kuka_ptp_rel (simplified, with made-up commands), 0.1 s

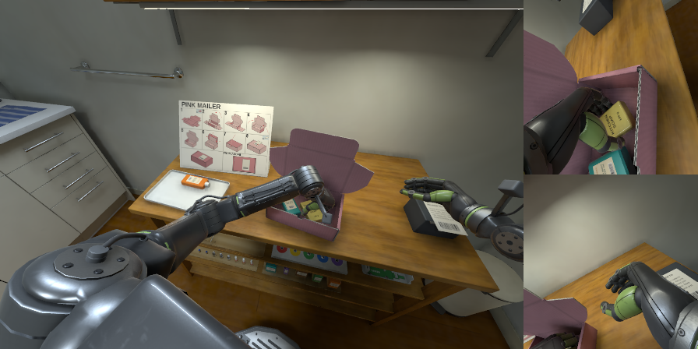R joints 51 47 -52 92 70 -28 69, 623 -142 983, 21 88 -43, 97 -24 0, 26, tips 15 26 125, 21 67 125, 4 67 125, -13 68 122, -28 70 109. L joints 45 20 -48 94 33 -81 1, 533 79 824, 5 25 -97, -73 66 14, 60, tips 15 -8 125, 21 -82 125, 4 -84 125, -13 -83 122, -28 -80 109. Torso joints 399. Base. Head 30 43. Camera 95 41 1374, 63 37 -68, 50 -86 0

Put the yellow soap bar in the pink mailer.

R: GRIP(25.7)
L: PTP_REL {A1 0.13, A2 0.01, A3 0.06, A4 0.08, A5 0.11, A6 -0.19, A7 0.01}
L: GRIP(61.4)
